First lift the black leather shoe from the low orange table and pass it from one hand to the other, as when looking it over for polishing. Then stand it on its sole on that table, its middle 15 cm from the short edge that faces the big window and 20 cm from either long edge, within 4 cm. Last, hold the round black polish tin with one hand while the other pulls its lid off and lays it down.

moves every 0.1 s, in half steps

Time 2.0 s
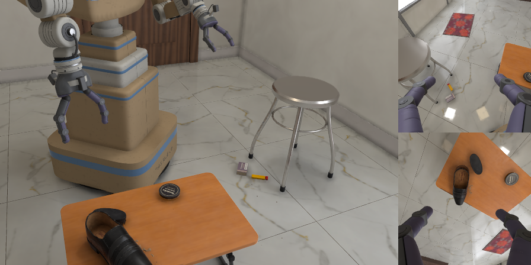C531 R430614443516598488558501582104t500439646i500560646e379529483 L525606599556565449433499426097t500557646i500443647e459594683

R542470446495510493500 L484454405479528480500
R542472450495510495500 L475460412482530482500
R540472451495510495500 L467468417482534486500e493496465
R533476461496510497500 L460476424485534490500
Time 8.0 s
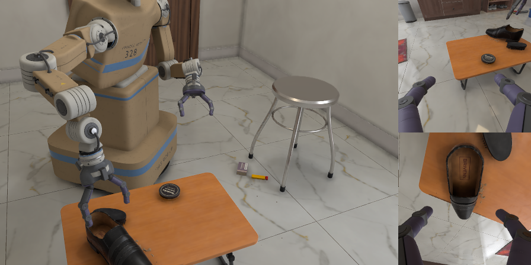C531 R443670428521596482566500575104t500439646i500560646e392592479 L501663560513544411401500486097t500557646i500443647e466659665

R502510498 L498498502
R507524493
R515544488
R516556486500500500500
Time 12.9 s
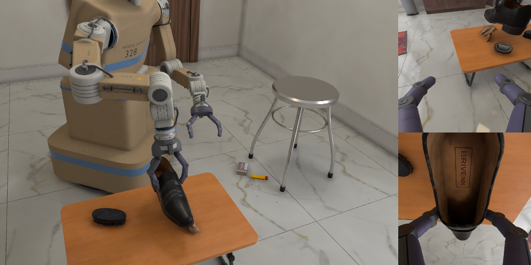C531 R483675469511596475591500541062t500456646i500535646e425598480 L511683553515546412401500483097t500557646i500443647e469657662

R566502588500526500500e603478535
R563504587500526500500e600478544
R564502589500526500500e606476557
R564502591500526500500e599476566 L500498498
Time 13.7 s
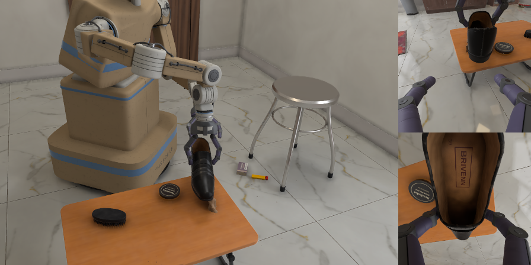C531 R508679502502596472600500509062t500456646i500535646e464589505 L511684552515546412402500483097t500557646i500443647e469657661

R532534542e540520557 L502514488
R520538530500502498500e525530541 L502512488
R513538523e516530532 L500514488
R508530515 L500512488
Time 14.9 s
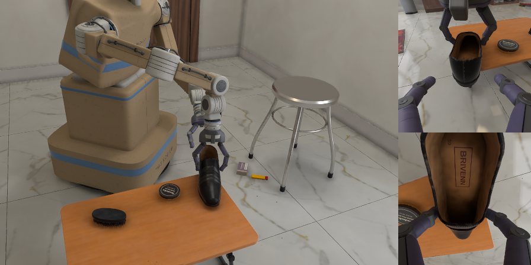C531 R516693511501596472600500504071t500451646i500539646e471597517 L512690547515546412402500483097t500557646i500443647e472654657

Rt500483500i500521500
Rt500490500i500515500
Rt500501500
Ri500501500
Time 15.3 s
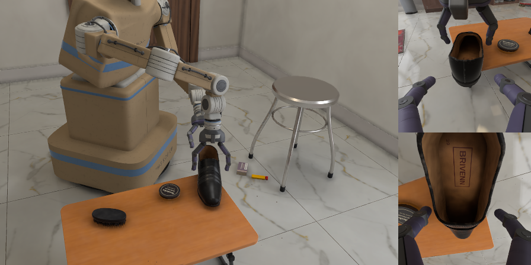C531 R516692511501596472600500504104t500437646i500558647e471597517 L512691547515546412401500483097t500557646i500443647e472654657

hold
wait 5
R496498501
hold
hold
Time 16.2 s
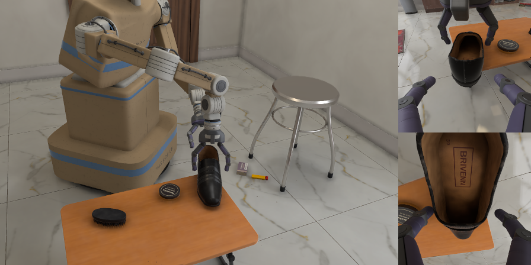C531 R515693511501596472600500504101t500441646i500558647e471597516 L512690547515546412402500483097t500557646i500443647e472654657

R498496500
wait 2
R500484498t500499500i500502500
R499474496
R499476496t500499500 Le523496509
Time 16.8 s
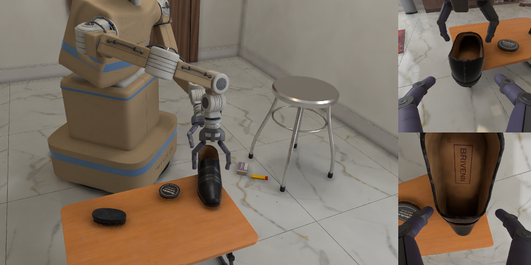C531 R515690510501596472600500504103t500440646i500560647e471596516 L512690547515546412402500483097t500557646i500443647e472654657

Le543492519
Le551486520
Le550482516
Le552478514
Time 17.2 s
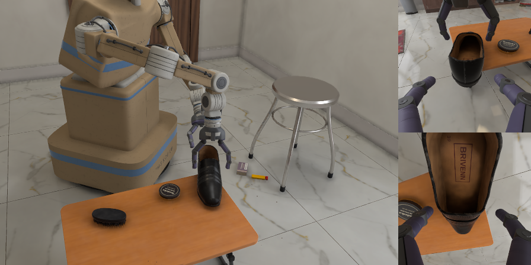C531 R515689510501596472600500504103t500440646i500560647e471595515 L512690547515546412402500483097t500557646i500443647e481652661

Le550476510
R498492500 Le547476506
R498468496 L500498500
R499436490e497460490 L497498494
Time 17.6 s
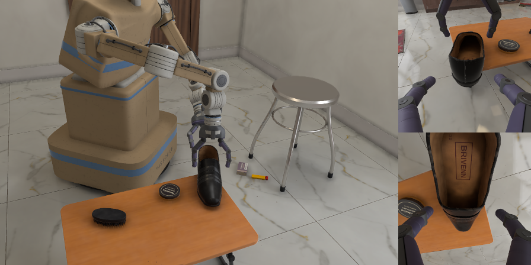C531 R515686509501596472600500504103t500440646i500560647e471594514 L512691547515546412402500483097t500557646i500443647e489648663

R500412488e493432493 L498496482
R498404488e494424499 L498498470
R499400492e491422505 L499500460
R498398496e493424511 L502502453
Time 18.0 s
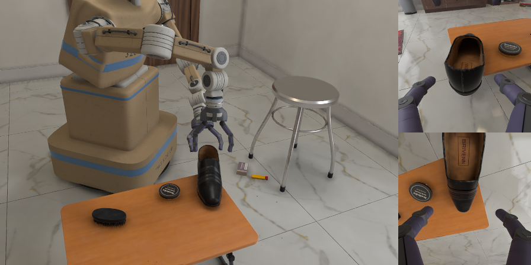C531 R516666507502596472600499504103t500440646i500560647e469578513 L512691540515545412401500483097t500557646i500443647e488646656

R498402498e492426515 L504500455500500498500
R498414500e492442517 L505500463
R498442502 L503500477e501472460
L501496492e512478480
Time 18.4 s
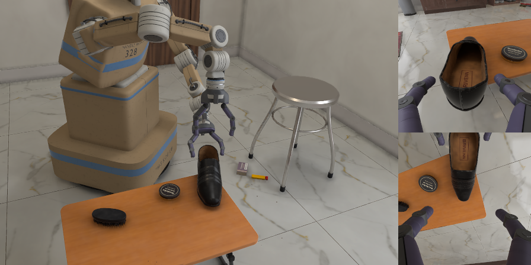C531 R516652507502596472600499504103t500440646i500560647e466565515 L513692533515545412401500483097t500557646i500443647e487640646

Le517484494
R498496500 Lt500493500i500504500
R498486500 L500496498t500485500i500511500e506486487
R498474502 L501496492t500487500i500511500
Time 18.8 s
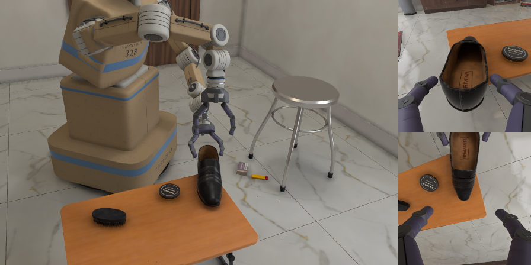C531 R516651507501596472600500504103t500440646i500560647e466565515 L513692532515545412401500483080t500547646i500450647e489638645

R498478502 Lt500493500i500511500
Lt500509500i500512500
Lt500504501i500507500
Lt500488499i500521497
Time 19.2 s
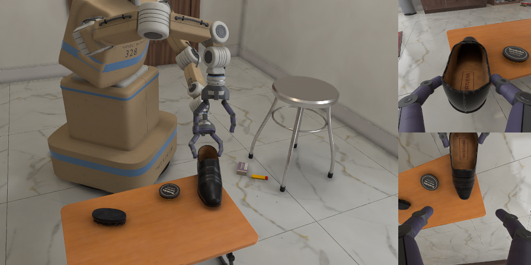C531 R516649507501596472600500504103t500440646i500560647e465563515 L513692532516545412401500483075t500550647i500458647e489637643

Lt500473497i500537490
Lt500471495i500541487
Lt500468494i500546484
Lt500466493
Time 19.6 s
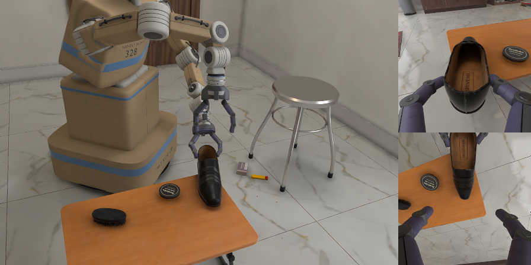C531 R516649507501596472600500504103t500440646i500560647e465563515 L513692532516545412402500483065t500545646i500464646e489637643

hold
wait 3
L498494500
hold
hold
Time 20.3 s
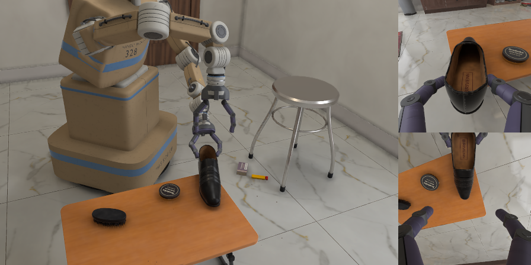C531 R516649507501596472600500504103t500440646i500560647e465563515 L513692531516545412402500483060t500542646i500465646e489637643

L498494502
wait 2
L498490502496500501500
L498484502492500499500
L499474504486500498500
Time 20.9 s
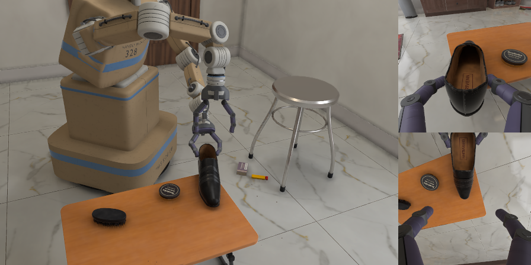C531 R516649507501596472600500504103t500440646i500560647e465563515 L513690531516542411401500483060t500542646i500465646e489637644

L499466506479500497500
L499456506475500497500
L499450504475500497500
L498444502479500497500
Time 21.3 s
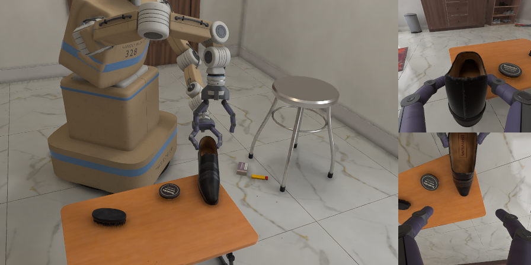C531 R516649507501596472600500504103t500440646i500560647e465563515 L513683532516530406402500483060t500542646i500465646e490641649

L498436502485500496500
L498426502490500499500
L498424502e530486516
L500424502
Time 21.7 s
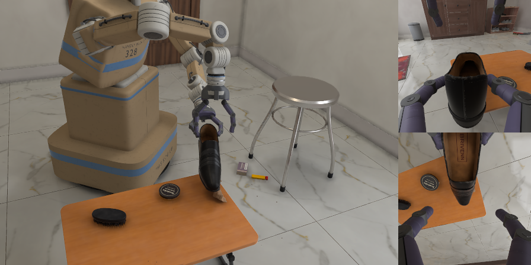C531 R516649507501596472600500504103t500440646i500560647e465563515 L513668532517523404402500483060t500542646i500465646e494640654

L500430502
L498446500
L500462500
L498480502
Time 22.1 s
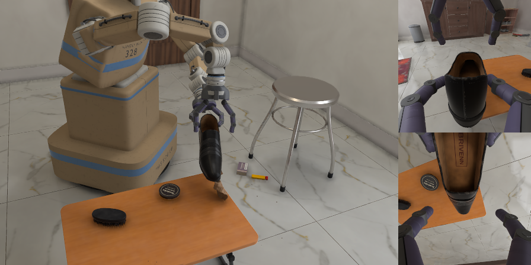C531 R516649507501596472600500504103t500440646i500560647e465563515 L513659532517524404402499483060t500542646i500465646e498638656

hold
hold
hold
hold
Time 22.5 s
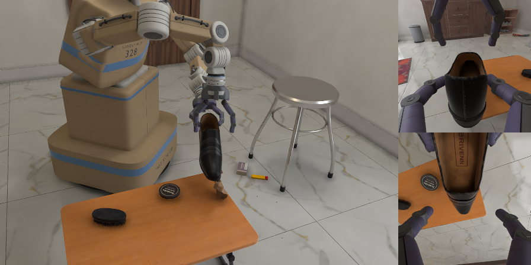C531 R516649507501596472600500504103t500440646i500560647e465563515 L513658532517523404402499483060t500542646i500465646e498637656

L500494500496500499500
hold
L498496502
hold
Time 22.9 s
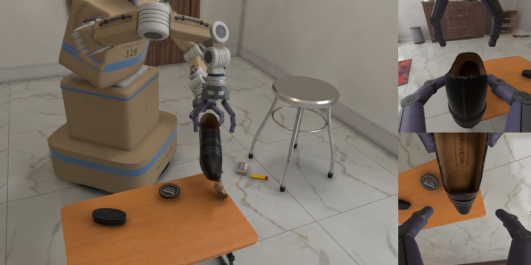C531 R516649507501596472600500504103t500440646i500560647e465563515 L513658532517522404402500483060t500542646i500465646e498638656

hold
hold
hold
hold
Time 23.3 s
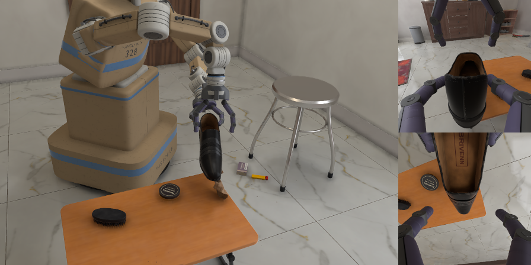C531 R516649507501596472600500504103t500440646i500560647e465563515 L513658532517522404402500483060t500542646i500465646e498638656

hold
hold
hold
hold
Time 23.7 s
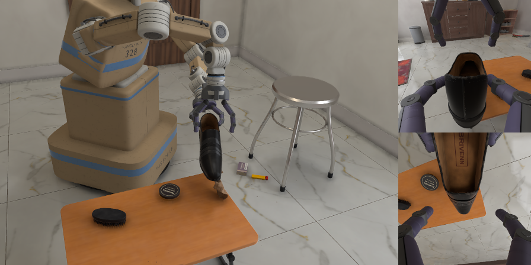C531 R516649507501596472600500504103t500440646i500560647e465563515 L513658532517522404402500483060t500542646i500465646e498638656

hold
hold
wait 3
R498496502504498499500
R497498504510496501500
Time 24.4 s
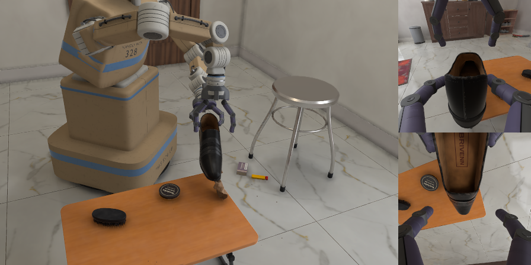C531 R516649507502597474600500505103t500440646i500560647e465563515 L513658532517522404402500483060t500542646i500465646e498638656

R497500508516494502500
R497504510522494501500e494508487
R495510511524494501500e494512487
R495516509522494501500
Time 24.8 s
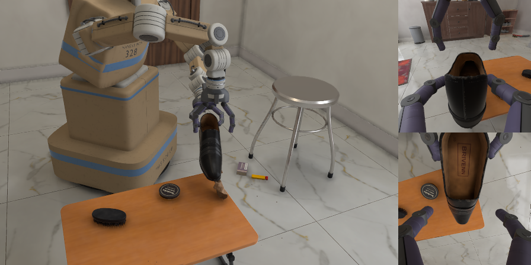C531 R515651509501599489600500509103t500440646i500560647e463564511 L513658532517522404402500483060t500542646i500465646e498638656

R495528507514494502500
R497536506508496501500
R499538504
R498534502t500507500i500495500
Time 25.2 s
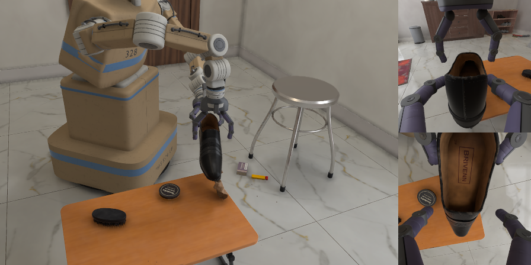C531 R515659510500600495599500512103t500440646i500560647e463569509 L513658532517522404402500483060t500542646i500465646e498638656

R498526502t500513500i500489500
R498516500i500489500
R498506500i500489500
Rt500503500i500489500
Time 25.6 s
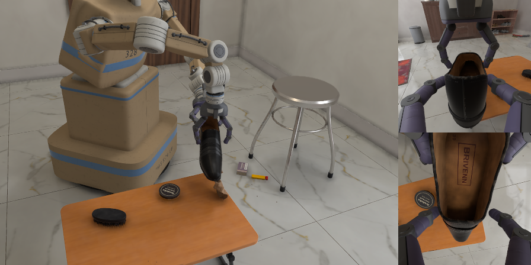C531 R515663510500600495599500512078t500453646i500547647e464572508 L513658532517522404402500483060t500542646i500465646e498638656

Rt500503500i500489500
Rt500499500i500495500
Rt500501500i500495500
Rt500502500i500495500
Rt500504500
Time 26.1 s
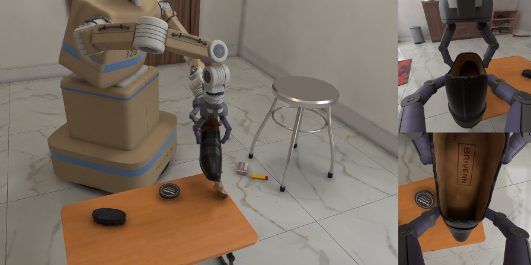C531 R515663510500600495599500512068t500454646i500538647e464572508 L513658532517522404402500483060t500542646i500465646e498638656

Rt500501500i500499500
Rt500511499i500484496
Rt500523496i500467490
Rt500532493i500456483
Ri500458484
Rt500533492i500456482
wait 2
L498496500500502500500t500485498i500522495
Lt500501500i500501500
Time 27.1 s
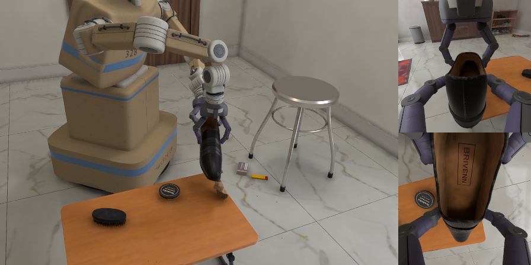C531 R515663510500600495599500512060t500458646i500534646e464572508 L513658532517523404401500483060t500542646i500465646e498638656

Lt500502500i500498500
Lt500504500i500497500
Lt500509500i500488500
Lt500513500i500482500
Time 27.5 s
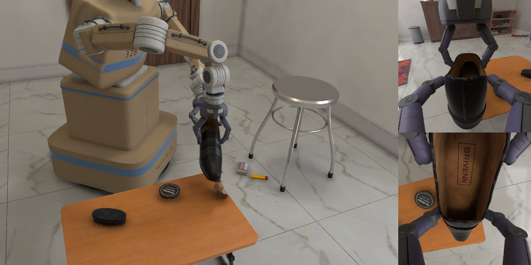C531 R515663510500600495599500512061t500457646i500535646e464572508 L513658532516523404401500483071t500547646i500459646e498638656

Lt500507500i500485500
Lt500501500i500494500
hold
hold
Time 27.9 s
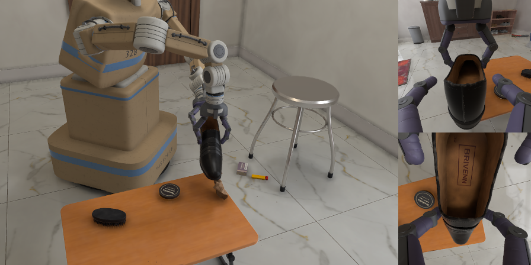C531 R515663510500600495599500512061t500457646i500535646e464572508 L513658532516522404401500483091t500554646i500446646e498638656

hold
L500496502
hold
hold
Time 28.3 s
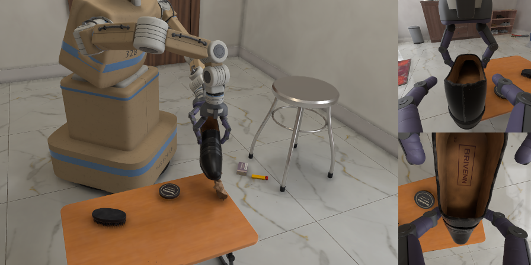C531 R515663510500600495599500512061t500457646i500535646e464572508 L513658532516523404401500483090t500554646i500447646e498638656

hold
hold
R498494500 L499496504
R499492496 L497496510
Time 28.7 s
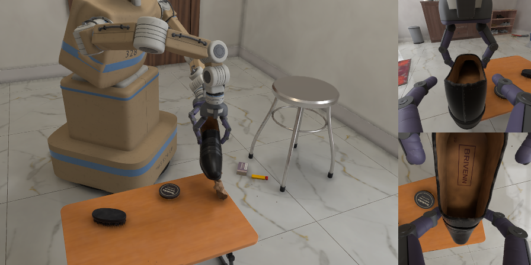C531 R515663510500600495599500512061t500457646i500535646e464572508 L513658532516523404401500483090t500554646i500447646e498638656

R500490488 L495496521
R499490476 L494496535
R495494462498504500500 L492498545e511508543
R492504451496508501500 L490498550e510508547
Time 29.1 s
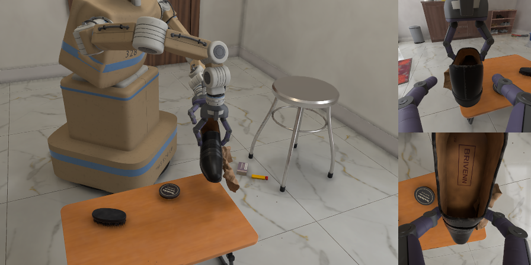C531 R515662505500600494599500511061t500457646i500535646e463572507 L512658538516523404401500483090t500554646i500447646e500639662

R485520443492514499500 L492496545e508508543
R476536440490518499500 L494498535e504506532
R470544441488522500500 L497498521e502502516
R468548440486524502500 Le501500506
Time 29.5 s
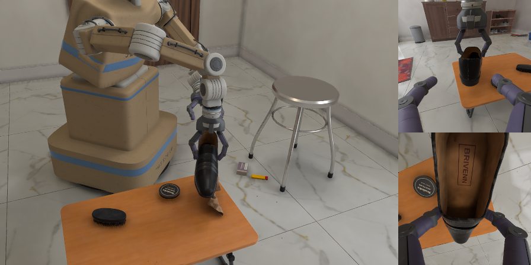C531 R511670492499599488600501498061t500457646i500535646e462577503 L511658545516523404401500483090t500554646i500447646e501641670

R470546441486522502500e501552490
R470548441486522502500e497558490 L498496500
R471548447488518500500
R476548457490514499500
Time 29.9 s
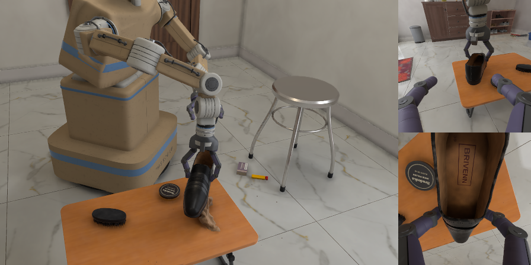C531 R506680481496598480599501484061t500457646i500535646e460587501 L511658545516523404401500483090t500554646i500447646e501641670

R484544470494508499500
R492538481496504501500
R493530489e507540511
R496520497e505534509
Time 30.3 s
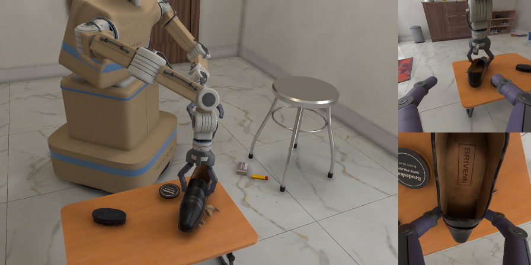C531 R503690475494597477598501479061t500457646i500535646e461594501 L511658545516523404401500483090t500554646i500447646e501641670

R496512499e503522508
R498506502
Rt500517498i500476494
Rt500501500i500499500
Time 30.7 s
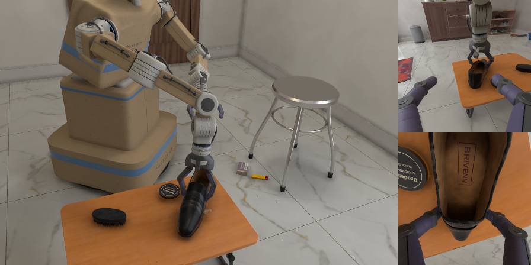C531 R503693474495597477598500479061t500457646i500535646e461597502 L511658545516523404401500483090t500554646i500447646e501641670

Rt500498500i500502500
Rt500497500i500503500
Rt500492500i500513500
Rt500483500i500524499
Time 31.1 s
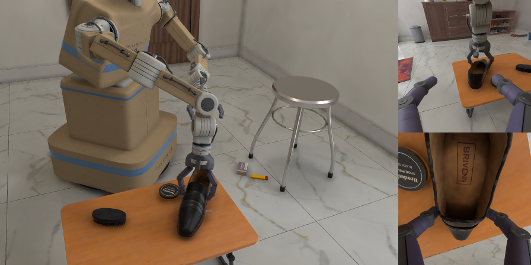C531 R503693474495597477598500479073t500451646i500541647e461597502 L511658545516523404401500483090t500554646i500447646e501641670

R498496502t500484500i500519500
Rt500495500i500509500
Rt500503500i500501500
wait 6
L500498502
hold
hold
hold
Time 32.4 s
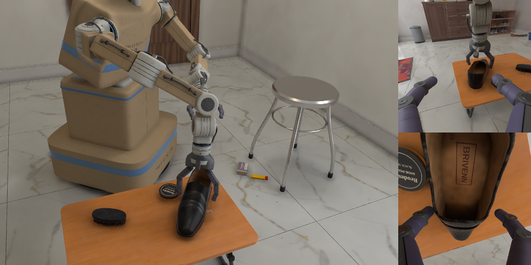C531 R503693474495597477598500479100t500441646i500558647e461597502 L511658545516523404401500483090t500554646i500447646e501641670

R498482500 L490504501
R498466500 L480510499500502500500
R498442502 L466520498500506500500
R496424502 L453530498502508500500
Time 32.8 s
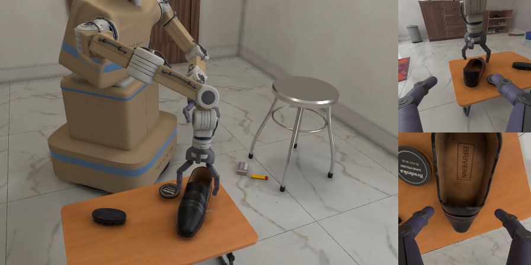C531 R503685474495597477598500479100t500442646i500558647e460593500 L506662545513523404401500486090t500554646i500447646e499642669

R493424505500494500500 L445540497502510500500
R487440508500486500500t500501500 L439542496502510500500e478514489
R480466515502478502500t500506501i500491501 L437544496502510500500e478514489
R474488517502470502500t500503500i500497500 L437542496502510500500e476514487
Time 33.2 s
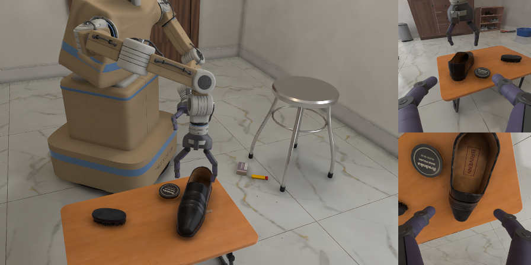C531 R500675476498597477600500491093t500445646i500554647e455584495 L493672544507525403400500493090t500554646i500447646e495646668

R471504522502464502500t500508501i500488501 L441542497502510500500
R471508522500462500500t500498500i500501500 L447536497502510500500
R471510522500460502500t500504500i500491500 L459528497
R471510522502460502500t500497499i500505499e474494483 L474516499502504500500
